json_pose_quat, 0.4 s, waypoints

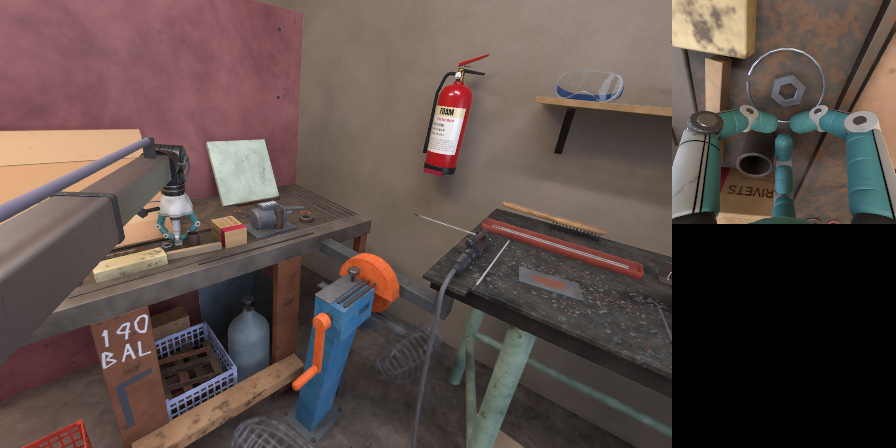R 946 420 688, 0 0 -100, 79 61 0, 15, tips 0 -16 133, 13 8 133, -13 8 133. Camera 254 -205 1154, 89 21 -40, 26 -96 9
{"arm": {"position": [0.946, 0.420, 0.688], "rotation": [0.002, -0.441, -0.898, -0.001], "gripper": 0.015, "thumb": [0.000, -0.016, 0.133], "index": [0.013, 0.008, 0.133], "middle": [-0.013, 0.008, 0.133]}}

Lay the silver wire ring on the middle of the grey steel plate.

{"arm": {"position": [0.946, 0.420, 0.672], "thumb": [0.000, -0.015, 0.133], "index": [0.013, 0.007, 0.133]}}
